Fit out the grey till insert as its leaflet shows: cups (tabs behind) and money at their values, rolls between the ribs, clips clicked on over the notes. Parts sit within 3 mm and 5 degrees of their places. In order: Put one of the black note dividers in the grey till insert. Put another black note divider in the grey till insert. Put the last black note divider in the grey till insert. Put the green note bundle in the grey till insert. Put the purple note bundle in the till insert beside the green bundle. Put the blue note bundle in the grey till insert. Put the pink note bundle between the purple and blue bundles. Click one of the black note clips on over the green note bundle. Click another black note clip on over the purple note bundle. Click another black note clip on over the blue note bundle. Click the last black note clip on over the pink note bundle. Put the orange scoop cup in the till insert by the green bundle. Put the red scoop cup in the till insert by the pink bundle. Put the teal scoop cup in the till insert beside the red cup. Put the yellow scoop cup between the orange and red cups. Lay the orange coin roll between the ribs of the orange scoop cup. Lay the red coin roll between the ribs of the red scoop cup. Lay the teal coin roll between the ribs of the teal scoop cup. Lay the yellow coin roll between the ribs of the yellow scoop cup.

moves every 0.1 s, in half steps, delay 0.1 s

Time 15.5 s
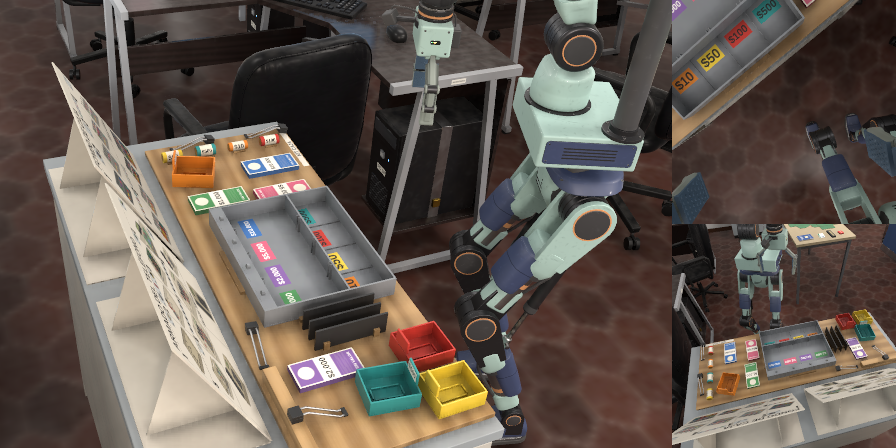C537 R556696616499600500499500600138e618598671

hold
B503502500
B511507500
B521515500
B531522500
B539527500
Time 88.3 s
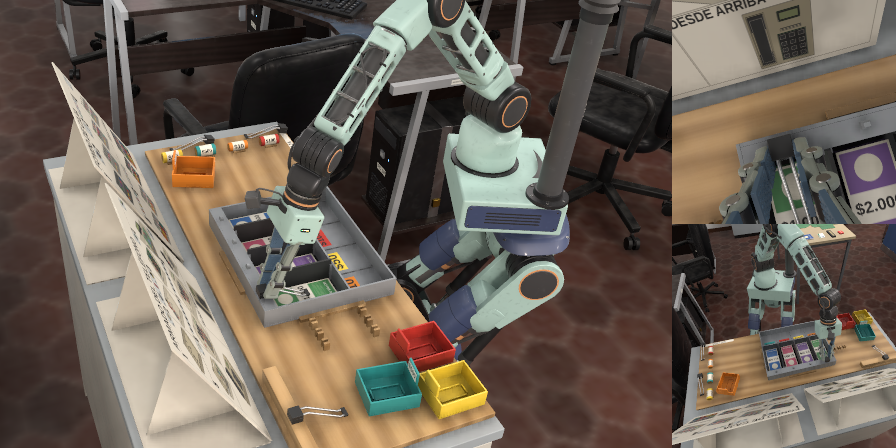C537 R488755547474596489459499591021e554641611

hold
hold
R500498500501500498511
hold
hold
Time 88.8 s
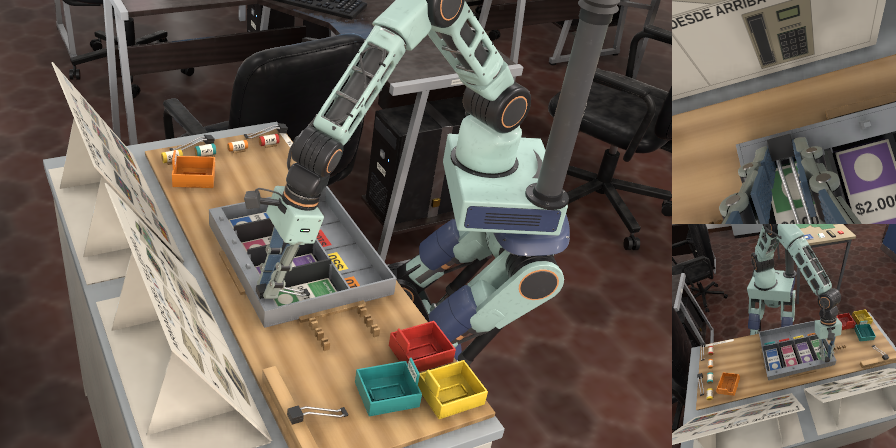C537 R488755547474596489459499591021e554641611

hold
R500492500
R500478500
R505464489
R511454468499500502500
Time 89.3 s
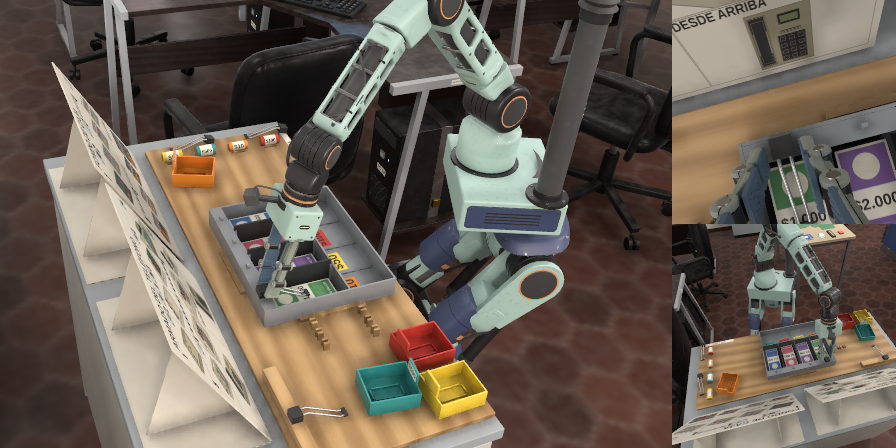C537 R488752547475596490459499591032e554640612

R520462441498500504503
R526484420498498506500
R530504404498498506500
R531510403498500506500
R531508403495500507500
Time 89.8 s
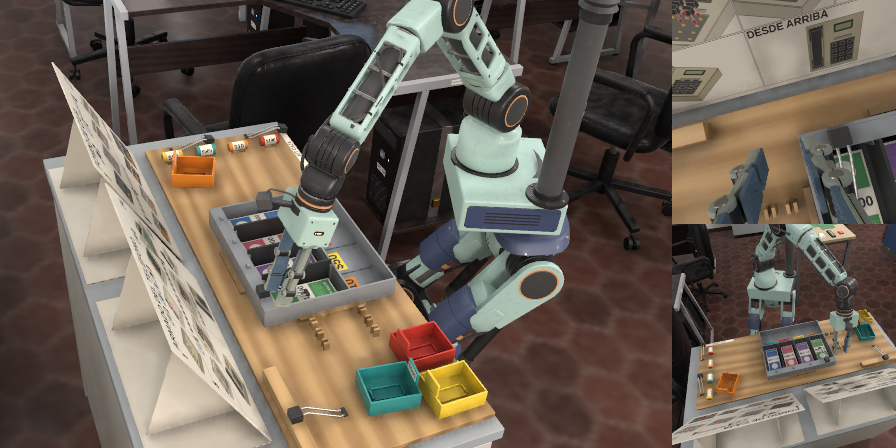C537 R493746530472595488459499591035e558642604

R531510403495498507500
R532510405497498507500
R533510403497500507500
R530508404496500505500
R530510406496498505500
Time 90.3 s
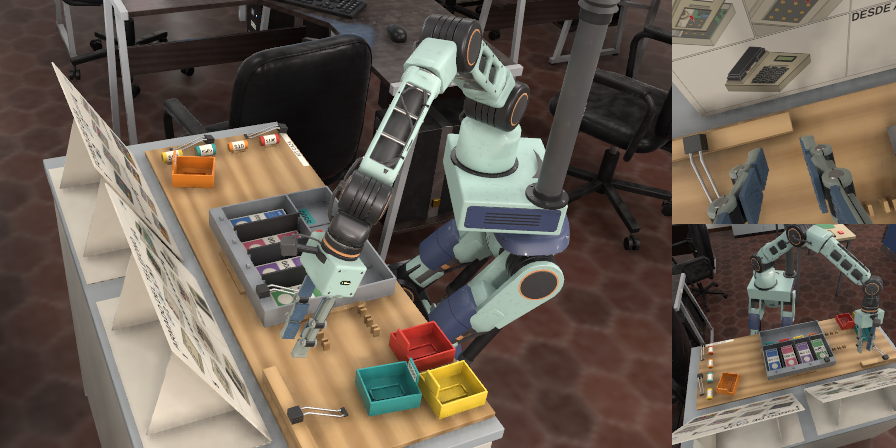C537 R502748503466593486459499591035e562653587

R525508422496498505500
R519506443498498506500
R509502467
R503502488497500501500
hold
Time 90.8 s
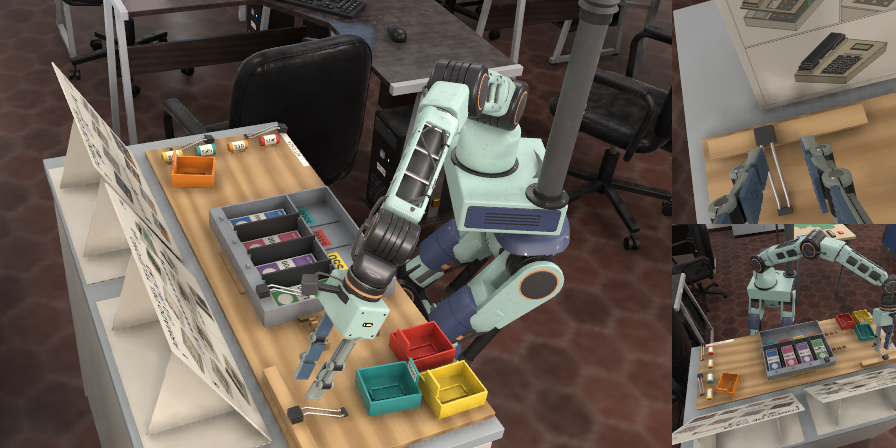C537 R508750484463591484458499591035e565666575

hold
hold
R497502490500502500500
R496506479
R491522475500502500500
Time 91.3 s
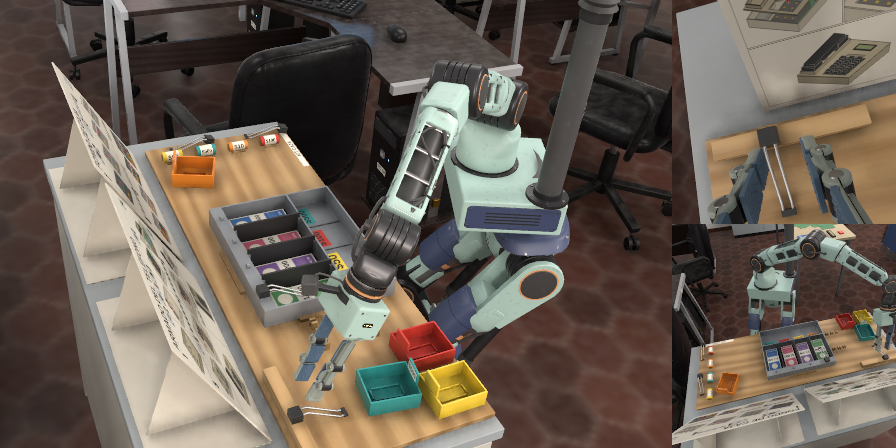C537 R508750484463591483458500591035e565667575

R484532476
R483534482499502502500
R487532490
R493520495
R496508498
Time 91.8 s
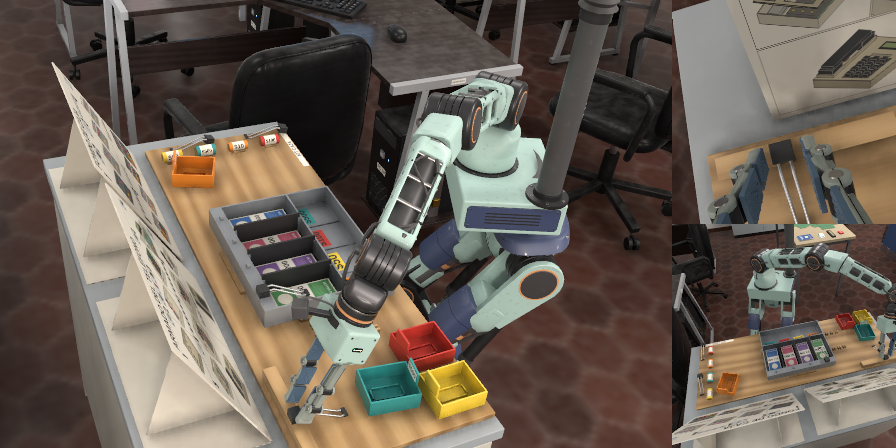C537 R504757478462591484460500592035e564680570

R498502499
hold
R500500500500500500477
hold
hold
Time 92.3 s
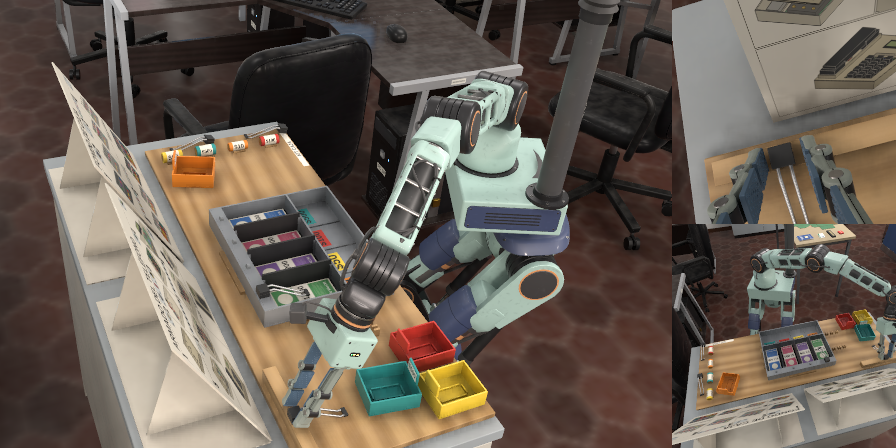C537 R504759478462591484460500592034e564681570

hold
hold
hold
hold
hold
R500480500
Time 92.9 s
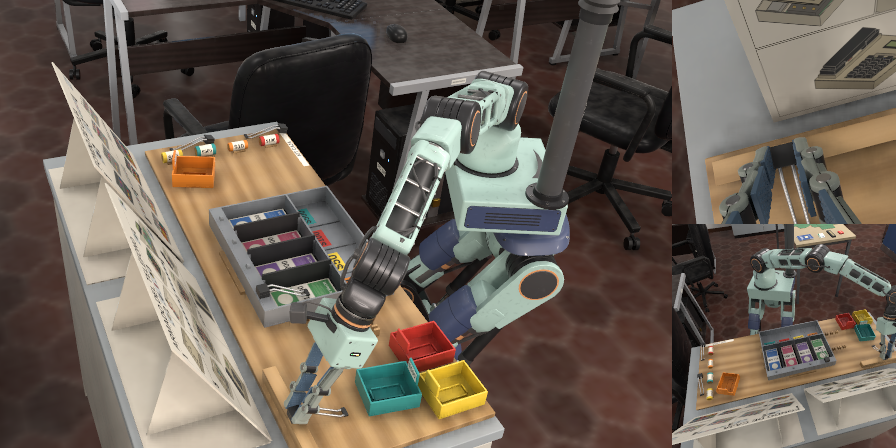C537 R504758478462591484460500592021e564681570

R499458502
R496430516
R491420533
R480436565
R473472593
